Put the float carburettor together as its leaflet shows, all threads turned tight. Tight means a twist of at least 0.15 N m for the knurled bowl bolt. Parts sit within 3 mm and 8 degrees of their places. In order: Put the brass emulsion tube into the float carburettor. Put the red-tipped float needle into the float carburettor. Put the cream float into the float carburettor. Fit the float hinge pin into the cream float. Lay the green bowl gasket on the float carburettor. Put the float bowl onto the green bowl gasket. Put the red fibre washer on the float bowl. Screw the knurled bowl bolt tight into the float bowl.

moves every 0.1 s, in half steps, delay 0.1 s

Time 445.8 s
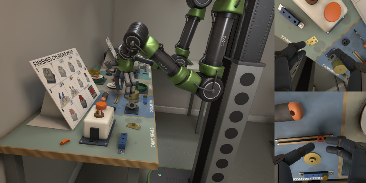C521 R481599516500600500505500600023t500480630i512519630m488519631e568552537 L491566429501600502441499581068t500543645i512458647m488458647e574553428

R502530501 L507498402498466499500
R502524501 L508498441498480499500
R502516501
R502510501
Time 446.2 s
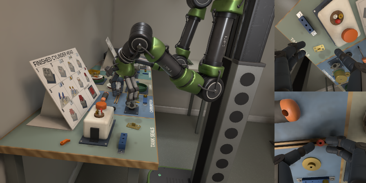C521 R481604516500600500506500600023t500480630i512519630m488519631e568552537 L492566414501600502427500569068t500543645i512458647m488458647e574553427

hold
hold
hold
Rt500503501i500496500m500496500
Rt500504501i500495500m500495500
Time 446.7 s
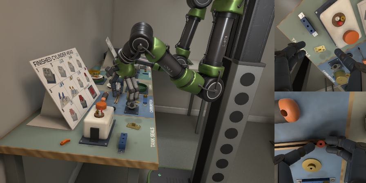C521 R481604516500600500506500600022t500480629i512519630m488519631e568552537 L492566413501600501427500568068t500543645i512458647m488458647e574553427

Ri500495500m500495500
Rt500505500i500495500m500495500
Rt500505500i500495500m500495500
Ri500495500m500495500
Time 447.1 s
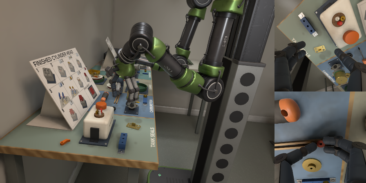C521 R481604516500600500506500600011t500485629i512513631m488513631e568552537 L492566413501600501427500568068t500543645i512458647m488458647e574553427

Rt500504501i500495500m500495500
Rt500504501i500500499m500500499
Rt500501499i500499498m500498498
Rt500502498i500498498m500497498
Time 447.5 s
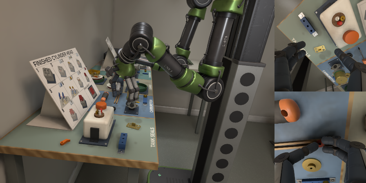C521 R481604516500600500506500600007t500488630i512512631m488512632e568552537 L492566413501600501427500568068t500543645i512458647m488458647e574553427

hold
Ri500497499
hold
R502498501
R502494501
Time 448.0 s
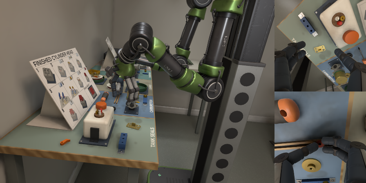C521 R481604516500600500506500600007t500488629i512511631m488511631e568552537 L492566413501600501427500568068t500543645i512458647m488458647e574553427

R502486501
R502476501
R502460501
R502450501
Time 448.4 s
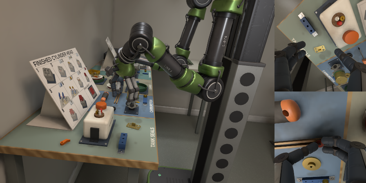C521 R481602516500600500506500600007t500487629i512511630m488511631e568552537 L492566413501600501427500568068t500543645i512458647m488458647e574553427

R502450501
R502458501
R502472501
hold
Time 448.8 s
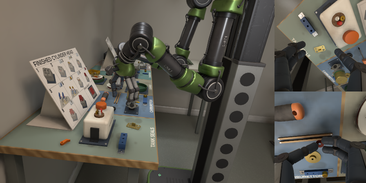C521 R481595516500600500506500600007t500487629i512511630m488511631e568552537 L492566413501600501427500568068t500543645i512458647m488458647e574553427

hold
hold
hold
R502484501
R502468501
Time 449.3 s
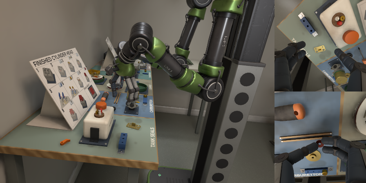C521 R481594516500600500506500600007t500487629i512511630m488511631e567552537 L492566413501600501427500568068t500543645i512458647m488458647e574553427

R503436499
R505412493
R511398476
R521400457
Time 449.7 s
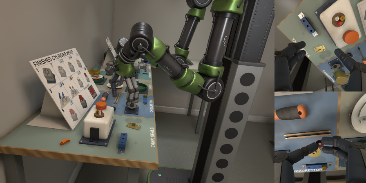C521 R481587516500600500506500600007t500487629i512511630m488511631e566551537 L492566413501600501427500568068t500543645i512458647m488458647e574553427

R535418430
R546442408
R554464392
R558480383
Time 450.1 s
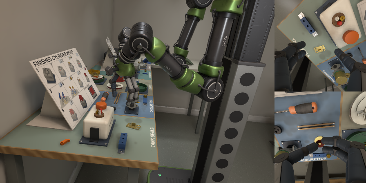C521 R485573507499600500506500600007t500487629i512511630m488511631e565551535 L492566413501600501427500568068t500543645i512458647m488458647e574553427

R557490378
R558494376
R556494380
R555494388
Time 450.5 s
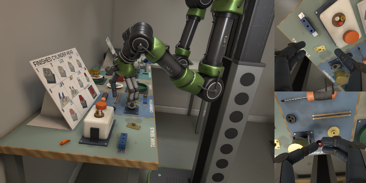C521 R493571489500600501506499600007t500487629i512511630m488511631e568551532 L492566413501600501427500568068t500543645i512458647m488458647e574553427

R546496408
R535498430t500503498i500499500m500498499
R523498457
hold
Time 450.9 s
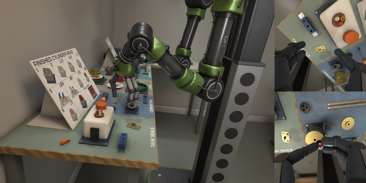C521 R500570473500600501506499600007t500487629i512511631m488511631e569551530 L492566413501600501427500568068t500543645i512458647m488458647e574553427

hold
hold
hold
R504506501
R504514501499498502500
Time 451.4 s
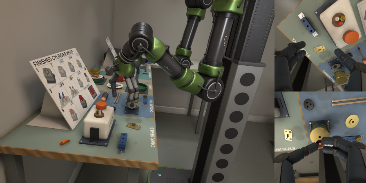C521 R502570470500600500506500600007t500488629i512511631m488511631e569551529 L492566413501600501427500568068t500543645i512458647m488458647e574553427

R504528500
R504538500501498503500
R504542500
R504540500
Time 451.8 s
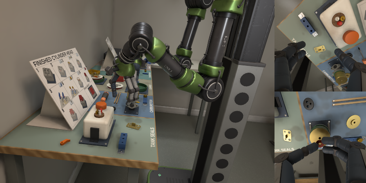C521 R502573470499600500505500600007t500488629i512511631m488511631e571552530 L492566413501600501427500568068t500543645i512458647m488458647e574553427

R504532501
R504524501
R502516501
R502510501
